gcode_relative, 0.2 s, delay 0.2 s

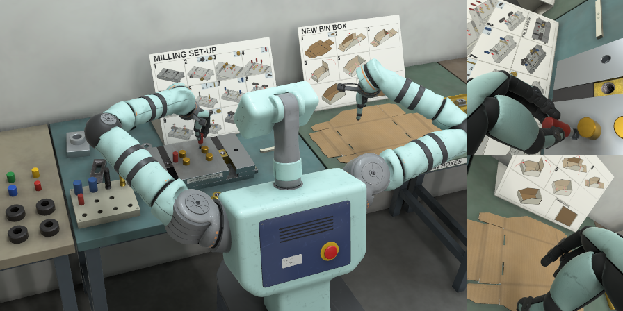R 420 -391 201, 0 0 -100, 81 -58 0, 29, tips 13 11 104, 13 68 105, 5 36 62. L 585 51 97, 0 0 -100, -64 77 0, 8, tips 13 -27 104, 20 -47 105, 6 -50 105. Base. Camera -820 530 1135, 74 -31 -60, -36 -93 4

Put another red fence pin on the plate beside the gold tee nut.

T1 G91 G1 X0.0 Y0.0 Z0.0 A0.0 B0.0 C0.0 S29.1
T2 G91 G1 X-1.1 Y0.2 Z-5.2 A-0.3 B-0.1 C0.0 S0.0
